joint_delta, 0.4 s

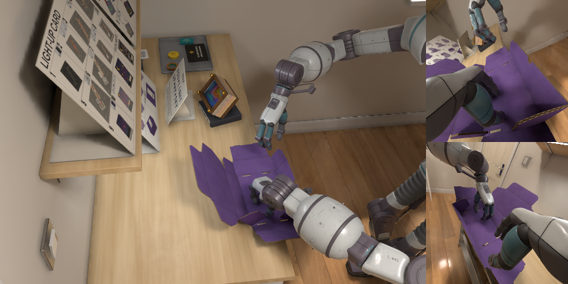R joints 40 53 -30 122 64 -61 6, 581 -172 919, -5 19 -98, 77 64 8, 50, tips 21 23 153, 30 93 155, 6 93 154. L joints 71 41 -70 99 78 -54 -28, 653 47 823, 0 0 -100, -25 97 0, 45, tips 21 -25 153, 30 -90 155, 5 -91 154. Torso joints 503. Base. Camera 945 945 2063, -9 -70 -71, -99 12 1

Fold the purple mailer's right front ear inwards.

R402503520542382545634499t500500500i500501500m500500500 L497499498496497504497499t501498500i500500500m500500500 B500500500
